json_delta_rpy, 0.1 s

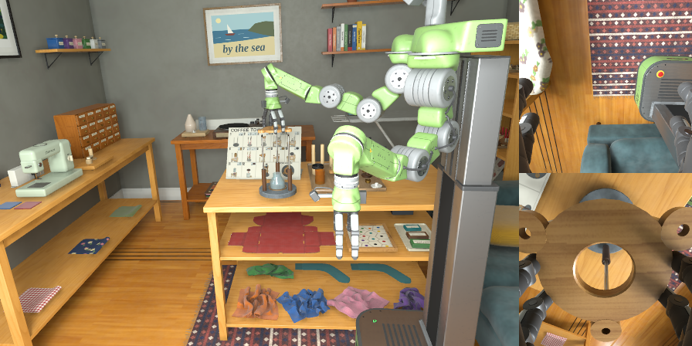R 603 -398 328, -1 0 -100, -55 84 0, 110, tips 19 -64 147, 18 62 147, -18 57 149, -18 -58 149. L 326 475 206, 1 0 -100, 0 -100 0, 126, tips 18 74 147, 18 -74 147, -18 -74 147, -18 74 147. Base. Camera 394 1386 685, 15 -94 -31, -99 -14 -5

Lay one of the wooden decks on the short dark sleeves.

{"right": {"position": {"x": 0.0, "y": 0.2, "z": -4.2}, "grip": 0.76}}
